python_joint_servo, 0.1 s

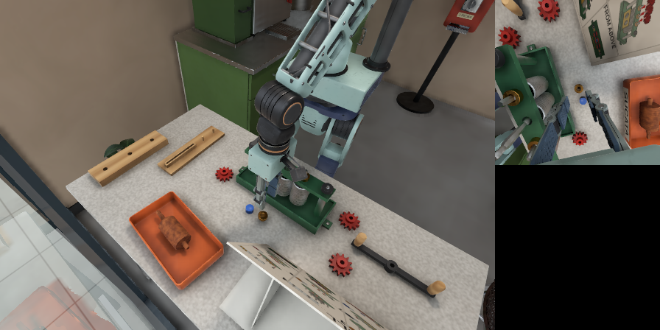R joints -37 43 -33 106 34 42 78, 502 96 114, 0 0 -100, 100 -5 0, 40. Torso joints 437. Base. Camera 857 280 671, -55 -38 -75, -60 80 2
arm.servo_j([-0.650, 0.746, -0.582, 1.850, 0.591, 0.728, 1.358])
arm.gripper.move(0.040)
torso.move(0.437)
base.move(0.000, 0.000, 0.000)

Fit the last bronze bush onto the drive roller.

arm.servo_j([-0.611, 0.833, -0.529, 1.843, 0.670, 0.642, 1.298])
